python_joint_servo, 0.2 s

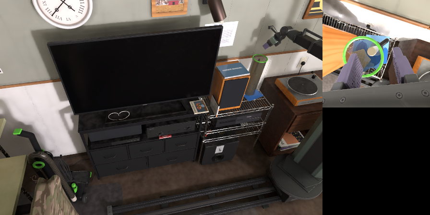R joints 97 108 106 9 -60 -16, -17 -702 1179, 6 -51 -86, -99 -11 -1, 54. Torso joints 866. Base. Camera 1583 200 2133, -39 -59 -71, -83 55 0
arm.servo_j([1.699, 0.108, 0.106, 0.149, -1.049, -0.277])
arm.gripper.move(0.054)
torso.move(0.866)
base.move(0.000, 0.000, 0.000)

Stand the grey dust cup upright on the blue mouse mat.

finish()
